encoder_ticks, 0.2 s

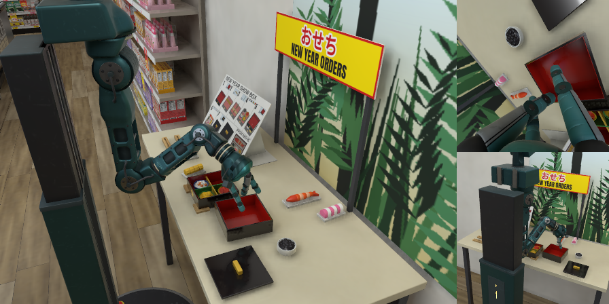R joints 14 -7 135 -34 -74 -132, 414 -156 132, 40 -18 -90, -38 85 -35, 70, tips 0 35 135, 39 23 164, -42 24 164. Torso joints 740. Base. Camera 88 -1014 810, 25 83 -49, 96 -29 -2
2209,1968,3584,1666,1206,541,70,0,35,135,39,23,164,-42,24,164,740,0,0,2048

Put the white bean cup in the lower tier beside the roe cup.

2284,2100,3435,1682,1147,520,70,0,35,136,40,23,164,-43,25,164,740,0,0,2048
